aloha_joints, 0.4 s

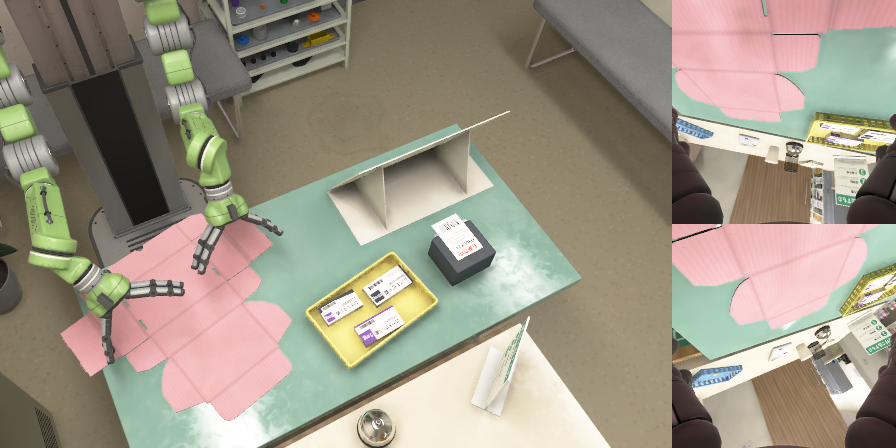R joints 1 8 40 60 52 -83 -70, 705 -99 998, 59 43 -68, -19 90 40, 126, tips 18 -101 127, 18 102 129, -18 102 129, -18 -102 129. L joints -7 0 29 92 30 -104 -40, 620 141 985, 58 -3 -82, -15 98 -14, 126, tips 18 101 127, 18 -102 129, -18 -102 129, -18 102 129. Torso joints 774. Base. Camera 1343 -23 2266, -46 26 -85, 46 89 3
[-0.125, 0.006, 0.514, 1.597, 0.527, -1.815, -0.692, 1.00, 0.018, 0.101, 0.127, 0.018, -0.102, 0.129, -0.018, -0.102, 0.129, -0.018, 0.102, 0.129, 0.019, 0.140, 0.702, 1.052, 0.907, -1.452, -1.226, 1.00, 0.018, -0.101, 0.127, 0.018, 0.102, 0.129, -0.018, 0.102, 0.129, -0.018, -0.102, 0.129, 0.774, 0.000, 0.000, 0.000]

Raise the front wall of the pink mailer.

[-0.125, 0.006, 0.514, 1.598, 0.527, -1.816, -0.692, 1.00, 0.018, 0.101, 0.127, 0.018, -0.102, 0.129, -0.018, -0.102, 0.129, -0.018, 0.102, 0.129, 0.041, 0.191, 0.712, 1.010, 0.854, -1.633, -1.351, 1.00, 0.018, -0.102, 0.127, 0.018, 0.103, 0.129, -0.018, 0.103, 0.129, -0.018, -0.103, 0.129, 0.774, 0.000, 0.000, 0.000]
